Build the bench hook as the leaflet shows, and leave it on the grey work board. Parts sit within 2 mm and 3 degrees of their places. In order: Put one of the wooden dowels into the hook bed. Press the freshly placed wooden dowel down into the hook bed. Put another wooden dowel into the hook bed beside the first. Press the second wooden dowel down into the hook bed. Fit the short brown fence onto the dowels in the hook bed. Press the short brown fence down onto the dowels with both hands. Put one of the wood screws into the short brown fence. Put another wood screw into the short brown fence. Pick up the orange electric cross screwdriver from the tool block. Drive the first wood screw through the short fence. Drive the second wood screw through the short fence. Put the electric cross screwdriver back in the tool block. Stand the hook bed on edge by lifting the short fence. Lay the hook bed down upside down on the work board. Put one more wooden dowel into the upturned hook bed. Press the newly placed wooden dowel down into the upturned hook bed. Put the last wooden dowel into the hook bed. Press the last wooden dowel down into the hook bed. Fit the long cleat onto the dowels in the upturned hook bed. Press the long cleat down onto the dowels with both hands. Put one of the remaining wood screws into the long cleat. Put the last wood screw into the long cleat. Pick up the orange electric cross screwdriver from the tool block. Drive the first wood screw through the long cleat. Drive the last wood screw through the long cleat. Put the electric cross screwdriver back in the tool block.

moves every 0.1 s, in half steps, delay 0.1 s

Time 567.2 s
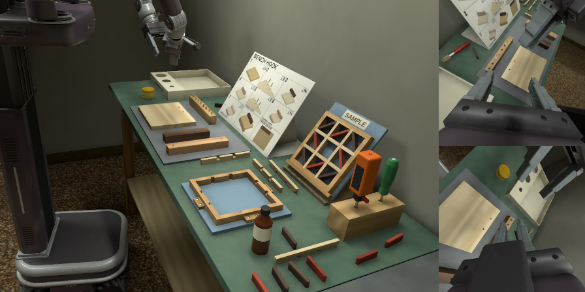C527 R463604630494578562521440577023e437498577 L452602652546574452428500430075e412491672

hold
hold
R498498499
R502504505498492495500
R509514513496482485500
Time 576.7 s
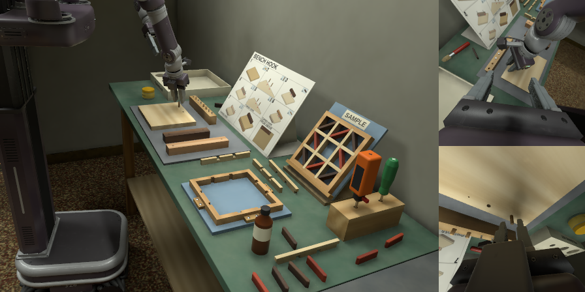C527 R468648634511595529407500537023e437531595 L452601652547574452428500430075e412491671

R513500487495500502500
R511506492
R506514496
R504518497
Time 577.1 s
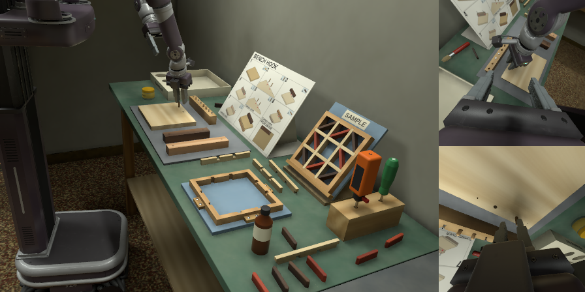C527 R470648632508597523407499537023e441530597 L452601652547574452428500430075e412491671

R501522498
R499522497
R499522497
hold
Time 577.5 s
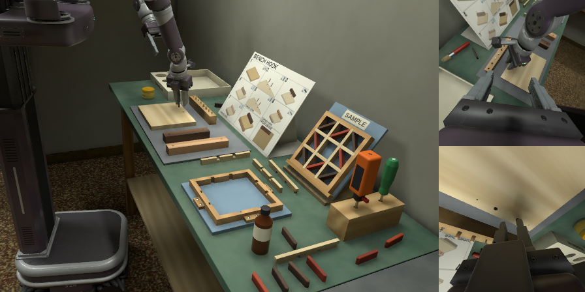C527 R470650632508597523407499536024e441532597 L452601652547574452428500430075e412491671

hold
hold
R498508499
R498496504
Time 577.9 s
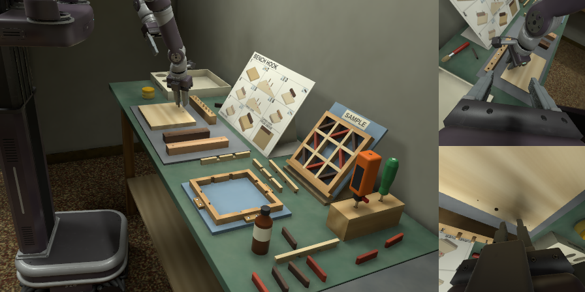C527 R471650631508597524407499536023e441533597 L452601652547574452428500430075e412491671

R512476517506500496500
R527458531515500492500
R539454547523500489500
R549460558529500488500
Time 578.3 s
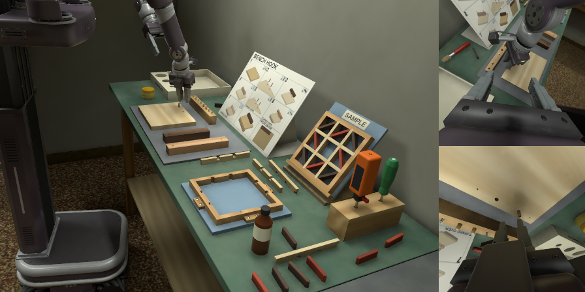C527 R474646635510595528407499536023e441530596 L453601652546574452428500430075e412491671

R546474555528500489500
R539488542522500491500
R523500525514500494500
R508506511
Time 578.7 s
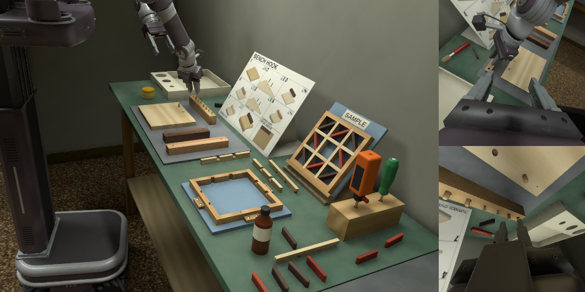C527 R484640647517588545407499536023e440535593 L452601652547574452428500430075e412491671

R500506500
hold
hold
hold
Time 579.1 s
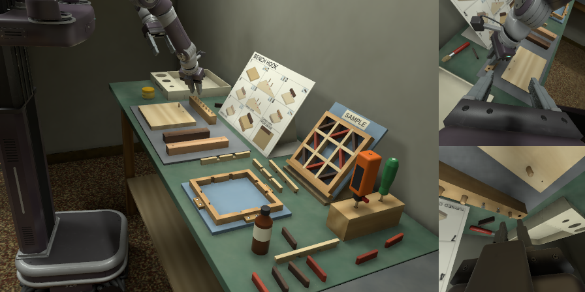C527 R485642648518586547407500536023e440538593 L452601652547574452428500430075e412491671

hold
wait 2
R498504499
R498510499
R498518499500502500500
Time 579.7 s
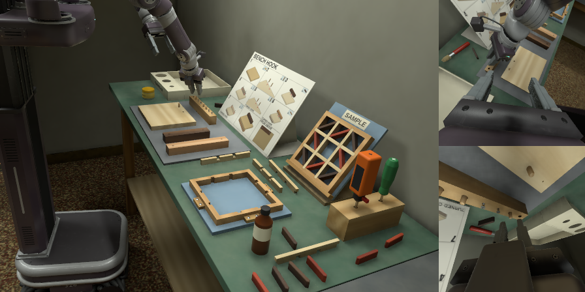C527 R485643648518586547407500536023e440538593 L452601652547574452428500430075e412491671

R501520498
R499518497
R499510497
hold
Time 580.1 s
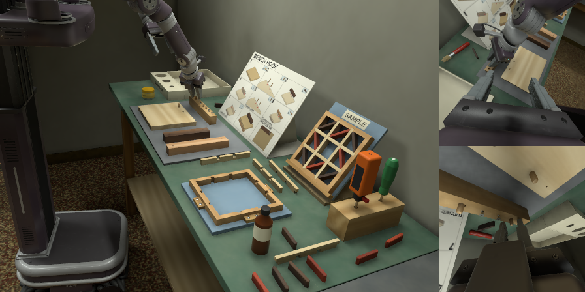C527 R485647649518586547407500537023e440543593 L452601652546574452428500430075e412491671

hold
hold
R496498498501500498477
hold
hold
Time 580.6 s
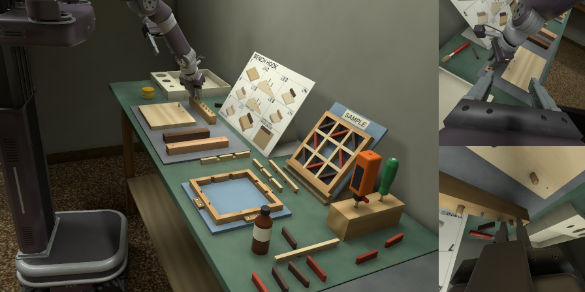C527 R485647649519586547407500537007e440544593 L452601652546574452428500430075e412491671

hold
R499498497
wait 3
R499488497
R497476496
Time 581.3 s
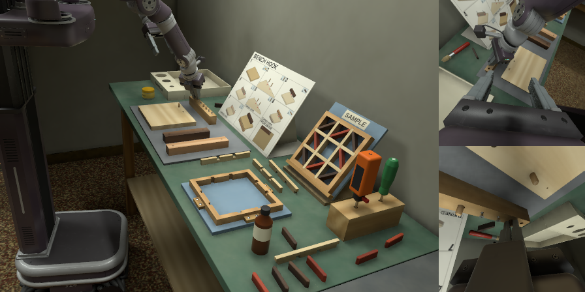C527 R485647648519586547407500537006e439544593 L452601652546574452428500430075e412491671

R494464490
R489460481
R479472458
R469490433
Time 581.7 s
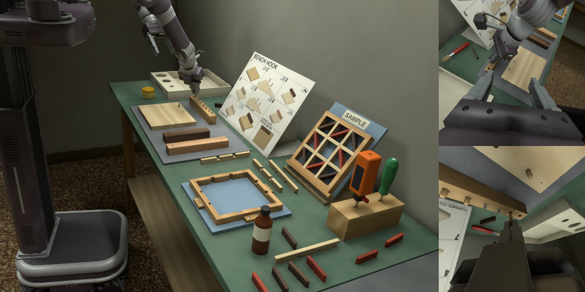C527 R484640646519586548407500537006e439536592 L452601652546574452428500430075e412491671

R463506417
R461514413
R463520421499498502500
R471522436
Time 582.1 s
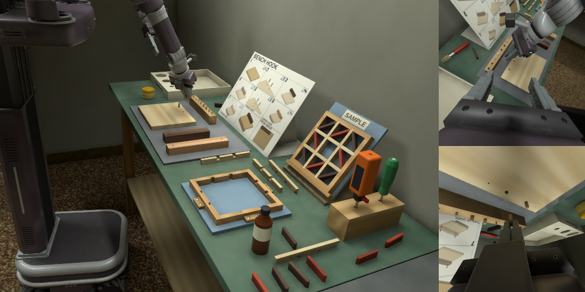C527 R476641628519586548407500537006e434533581 L452601652546574452428500430075e412491671

R483520462
R492516485
R495508493
R497500496
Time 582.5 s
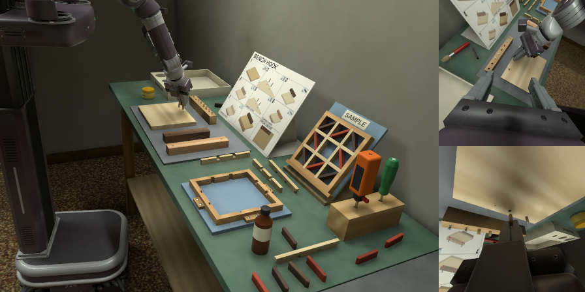C527 R473646622518586547407499536006e432536576 L452601652546574452428500430075e412491671

hold
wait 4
R498500499
R500502500
R500506500
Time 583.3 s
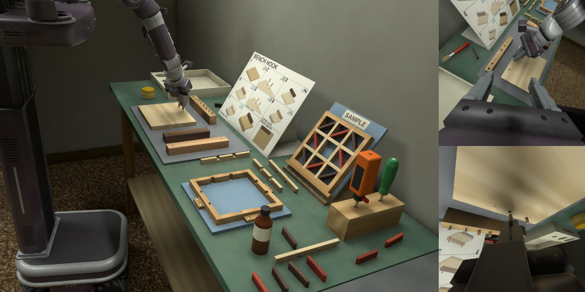C527 R473646622518586547407500536006e432536576 L452601652546574452428500430075e412491671

R500508500
R500510500
R498512499
R496510498
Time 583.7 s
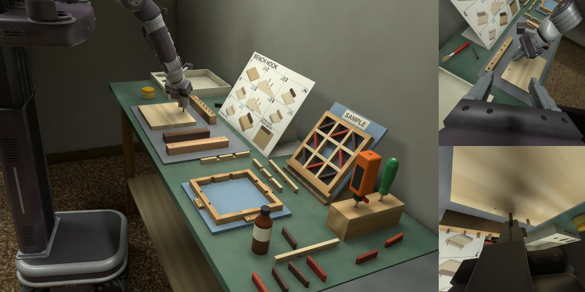C527 R474648622518586547407499536006e433538576 L452601652546574452428500430075e412491671

R499504497
R499502497
hold
hold
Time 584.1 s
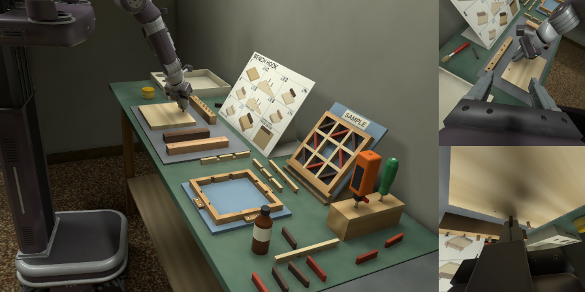C527 R473650622518586547407499536006e433540576 L452601652547574452428500430075e412491671

hold
R498498499501500498517
hold
hold
R498498499
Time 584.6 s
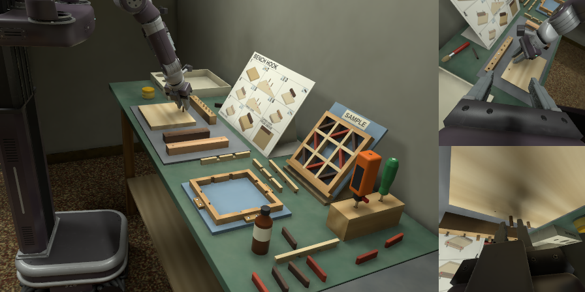C527 R473650622519586548407500536023e432540576 L452601652546574452428500430075e412491671

R498498499499500502500
R497496496494500504500
R496494494488500505500
R496492494480500508500
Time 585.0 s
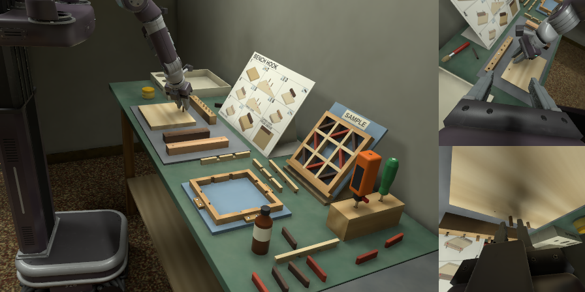C527 R473649622517588545407499536023e433539577 L452601652547574452428500430075e412491671

R495490493472500511500
R492488494472500511500
R487488496476500508500
R481494497484500505500
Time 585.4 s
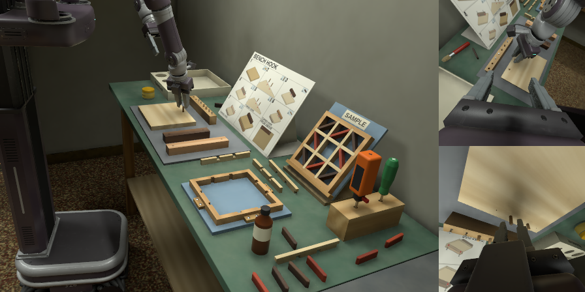C527 R473648621510596527407499536023e441530587 L452601652547574452428500430075e412491671

R481500502
R486508502
R491514500500500500500
R494518499
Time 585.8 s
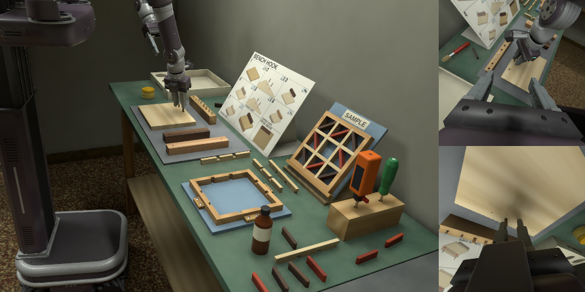C527 R470648622509597523407500537023e442528592 L452601652547574452428500430075e412491671

R494524499
R495524497
R495522497
R494520499
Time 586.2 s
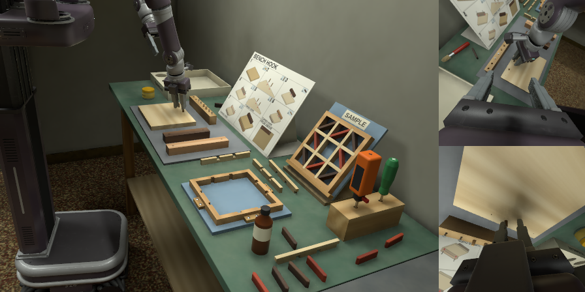C527 R470650621510597522407501537023e442530592 L452601652547574452428500430075e412491671

hold
R496520500
hold
hold
hold
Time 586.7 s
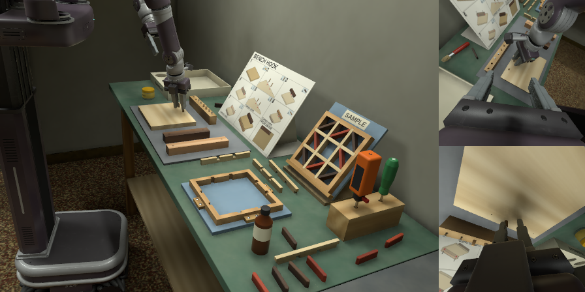C527 R470650621510597522407501537023e442530592 L452601652547574452428500430075e412491671

hold
hold
R494510499 L502500501
R495498497500500504538
R501484485504506502500
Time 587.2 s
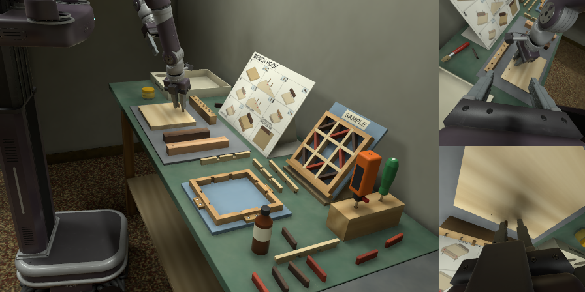C527 R470650621510597522407501537023e442530592 L452601652547574452428500430075e412491671

R507472468505514498500
R511476443506522496500
R515486425507530495500
R519492418506534492500
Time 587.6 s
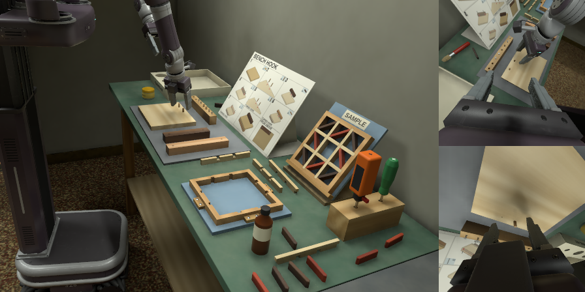C527 R472646613514596524413501549061e441526585 L452601652547574452428500430075e412491671

R518498415505534494500
R518498415505534494500
R518496415506534492500
R518496415506534492500
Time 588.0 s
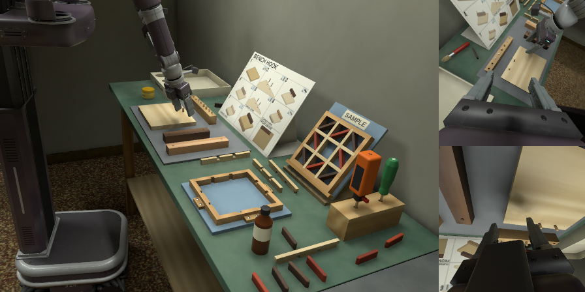C527 R477645594526594524429502570061e434528570 L452601652546574452428500430075e412491671

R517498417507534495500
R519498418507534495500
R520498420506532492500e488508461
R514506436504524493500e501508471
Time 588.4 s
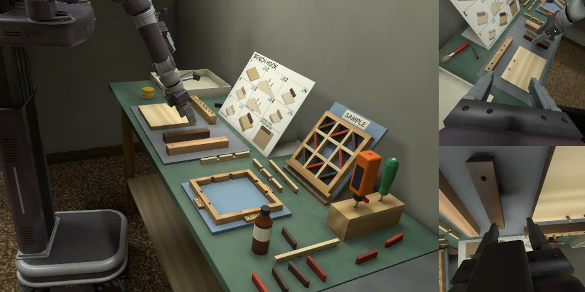C527 R482644576536591521449500586061e428531558 L452601652546574452428500430075e412491671

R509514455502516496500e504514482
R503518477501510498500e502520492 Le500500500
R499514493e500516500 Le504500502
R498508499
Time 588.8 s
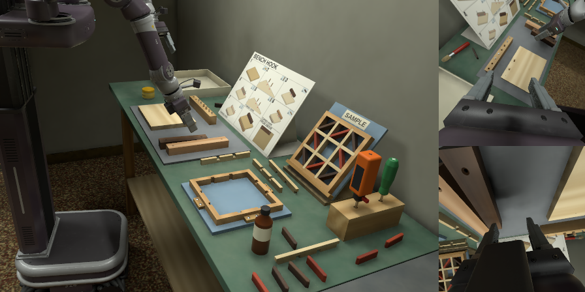C527 R484647568541589519459499591061e428533553 L452601652546574452428500430075e412491671

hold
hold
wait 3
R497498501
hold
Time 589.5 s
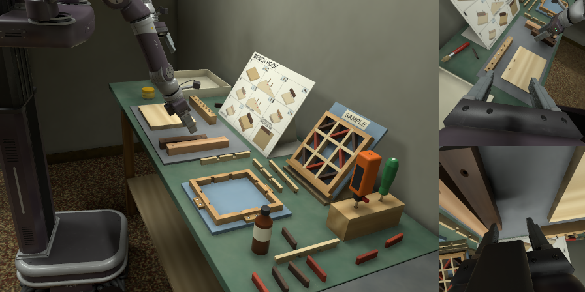C527 R484648568541589518459500591061e428534553 L452601652546574452428500430075e412491672

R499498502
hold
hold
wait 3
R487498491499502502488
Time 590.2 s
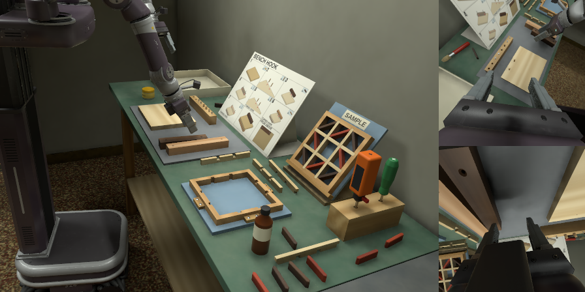C527 R484648569541589518459500591061e428534553 L452601652546574452428500430075e412491672

R472498479497502505500e497488492
R457496465496504507500
R443496453496508509500
R435498447496508513500
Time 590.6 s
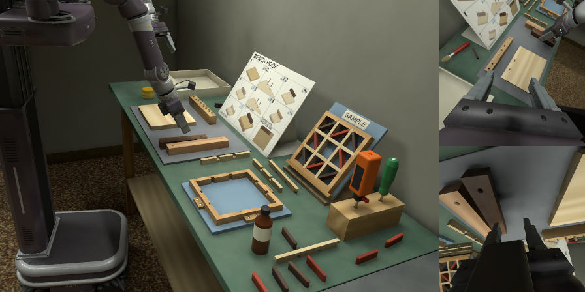C527 R477647563538591516462500592049e427531551 L452601652546574452428500430075e413491672

R433496446496508513500
R437500451495506511500
R448502456495506511500
R465504471e508494484
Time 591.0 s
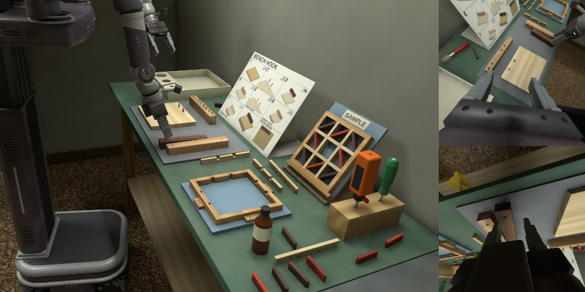C527 R463647552530595511467500594049e427525546 L452601652546574452428500430075e413491672

R482506487498502504500e509500491
R492506494e504502497
hold
hold
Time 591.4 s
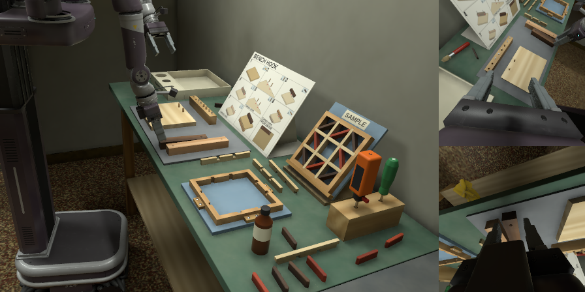C527 R459648549528596509468500595049e428525544 L452601652546574452428500430075e413491672

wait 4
R498500499
R498504499
R499508502
R499512502499500502500
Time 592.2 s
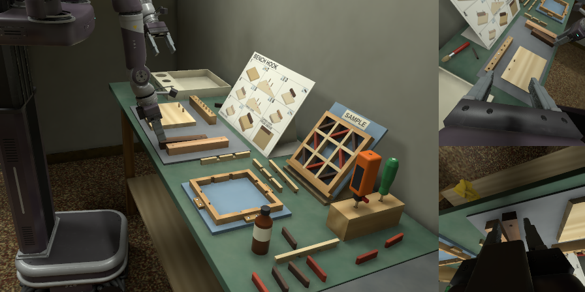C527 R459649549527596509468500595049e428525544 L452601652546574452428500430075e413491672

R497516501
R498518499
R498520499
R498520499
